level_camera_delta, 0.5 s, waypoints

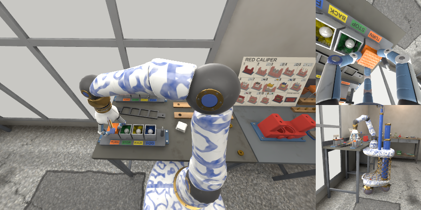R -214 479 264, -7 100 0, -100 -7 1, 45, tips 0 -27 145, 30 15 146, -28 13 146. Base. Head 0 50. Camera 1440, 0 77 64, 100 0 0

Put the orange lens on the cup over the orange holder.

R503484501500500500528t500484501i510508500m489509500 B500500500
